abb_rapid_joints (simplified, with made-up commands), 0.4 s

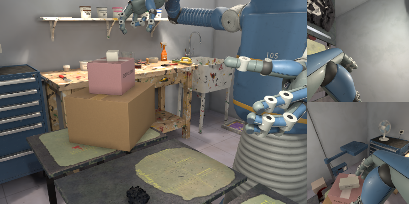R joints 164 89 47 137 69 87 -69, 554 -461 503, 46 34 -82, 60 -80 0, 99, tips 26 12 198, 41 137 200, 11 137 199, -19 64 106. L joints 132 5 5 132 5 81 105, 728 260 390, 87 -49 8, -48 -78 40, 154, tips 26 17 196, 37 -167 198, 7 -168 200, -22 -169 194. Torso joints 351. Camera 1232 586 524, -57 -77 -30, -80 60 0
T_ROB_R: MoveAbsJ [163.5,88.6,46.6,137.0,69.3,86.7,-69.4], v10, fine, tool0;
T_ROB_R: g_MoveTo 99.1;
T_ROB_R: Set_thumb [26.2,12.1,198.2];
T_ROB_R: Set_index [41.3,137.0,200.2];
T_ROB_R: Set_middle [11.4,137.3,199.5];
T_ROB_R: Set_ring [-18.6,64.3,106.1];
T_ROB_L: MoveAbsJ [131.6,5.1,4.6,132.0,4.7,80.6,105.1], v10, fine, tool0;
T_ROB_L: g_MoveTo 153.6;
T_ROB_L: Set_thumb [26.5,17.3,196.4];
T_ROB_L: Set_index [37.1,-167.0,198.5];
T_ROB_L: Set_middle [7.0,-167.7,199.6];
T_ROB_L: Set_ring [-22.0,-168.6,193.6];
Set_torso [351.2];

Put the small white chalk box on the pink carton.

Stop;
